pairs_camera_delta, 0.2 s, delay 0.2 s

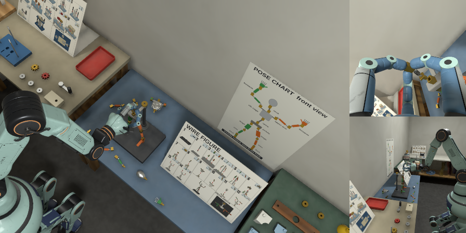R -158 -38 1354, 61 -62 49, -16 52 84, 10, tips 0 -11 132, 13 6 132, -12 7 132. Base. Camera 2192, 9 -44 -89

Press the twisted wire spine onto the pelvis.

position x=-1 y=+4 z=+8 rotation rx=+0.5 ry=+1.1 rz=+0.5 grip=-10 thumb thumb_x=+0 thumb_y=+1 thumb_z=+0 index index_x=-16 index_y=-2 index_z=-12 middle middle_x=+15 middle_y=-4 middle_z=-11 | base forward=+0 left=+0 turn_left=+0.0
